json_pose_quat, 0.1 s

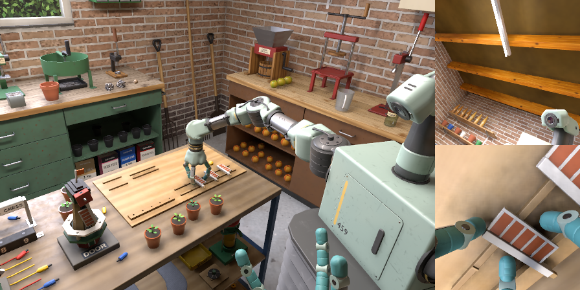R 291 -719 29, -1 0 -100, -55 83 1, 53, tips 0 -32 147, 37 22 147, -25 14 147. L 340 115 475, 5 -56 82, -6 82 57, 142, tips 0 82 147, 71 -41 147, -71 -41 147. Base. Camera 557 379 813, -27 -84 -48, -96 28 5
{"right": {"position": [0.291, -0.719, 0.029], "rotation": [0.003, 0.288, -0.958, -0.002], "gripper": 0.053, "thumb": [0.000, -0.032, 0.147], "index": [0.037, 0.022, 0.147], "middle": [-0.025, 0.014, 0.147]}, "left": {"position": [0.340, 0.115, 0.475], "rotation": [0.954, 0.296, 0.013, 0.037], "gripper": 0.142, "thumb": [0.000, 0.082, 0.147], "index": [0.071, -0.041, 0.147], "middle": [-0.071, -0.041, 0.147]}, "base": [0.000, 0.000, 0.000]}

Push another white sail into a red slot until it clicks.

{"right": {"gripper": 0.051, "thumb": [0.000, -0.032, 0.146], "index": [0.035, 0.020, 0.147], "middle": [-0.023, 0.013, 0.147]}, "left": {"rotation": [0.955, 0.295, 0.013, 0.037]}}
